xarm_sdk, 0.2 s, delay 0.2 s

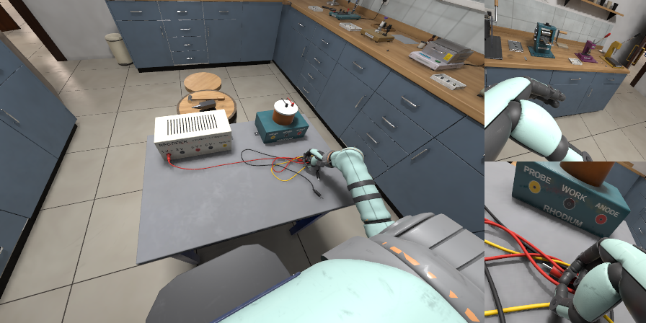R 395 -475 11, 13 31 -94, 93 -36 1, 0, tips 14 32 91, 16 43 92, 5 37 61. L 483 361 543, 84 -24 -48, -21 -97 12, 81, tips 13 10 103, 18 -89 104, 3 -89 105. Base. Head -23 47. Camera 135 -32 587, 52 -27 -81, -39 -92 5
right.set_servo_cartesian([395.3, -475.3, 10.9, 179.5, -19.7, 69.3])
right.set_gripper_position(0)
right.move_thumb(14.4, 31.7, 90.5)
right.move_index(15.8, 43.2, 92.0)
right.move_middle(5.2, 36.6, 61.1)
left.set_servo_cartesian([482.8, 360.9, 543.5, 166.6, -60.1, -0.6])
left.set_gripper_position(850)
left.move_thumb(12.7, 10.3, 103.3)
left.move_index(17.8, -89.0, 104.3)
left.move_middle(3.4, -89.5, 105.3)
base.move(0.0, 0.0, 0.0)
head.move(-23.2, 47.0)

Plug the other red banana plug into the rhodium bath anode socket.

right.set_servo_cartesian([382.3, -478.5, 32.9, 179.6, -19.7, 69.3])
right.set_gripper_position(4)
right.move_thumb(18.3, 51.5, 77.7)
right.move_index(20.8, 24.4, 77.2)
right.move_middle(5.2, 36.6, 56.7)
left.set_servo_cartesian([483.0, 360.8, 543.5, 166.6, -60.1, -0.7])
base.move(0.0, 0.1, 0.0)
head.move(-23.2, 46.9)
